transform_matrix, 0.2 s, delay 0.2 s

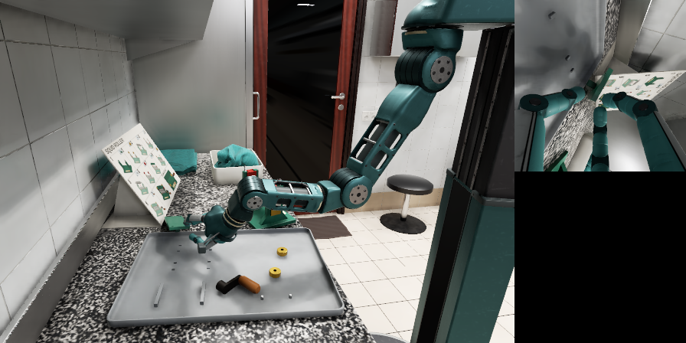R 656 130 917, 86 -39 -33, 19 -35 92, 21, tips 0 -32 153, 10 6 153, -11 6 152. Base. Camera 334 875 1358, 17 -93 -33, -98 -18 1
matrix: 0.470 0.194 0.861 0.656 0.853 -0.350 -0.387 0.130 0.226 0.917 -0.330 0.917; gripper: 0.021; thumb: 0.000 -0.032 0.153; index: 0.010 0.006 0.153; middle: -0.011 0.006 0.152
base: 0.000 0.000 0.000

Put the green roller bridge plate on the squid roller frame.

matrix: 0.462 0.197 0.864 0.685 0.857 -0.349 -0.379 0.115 0.227 0.916 -0.331 0.911; middle: -0.012 0.007 0.153
